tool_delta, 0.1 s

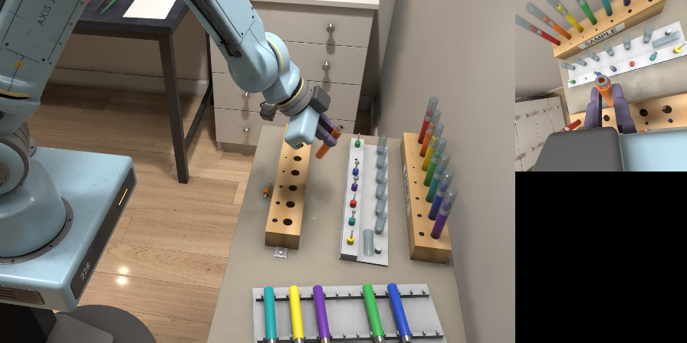R 136 536 704, 69 73 0, -24 22 -94, 15. Camera 684, 0 67 74, 100 -1 0

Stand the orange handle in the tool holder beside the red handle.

R472472497491516499486
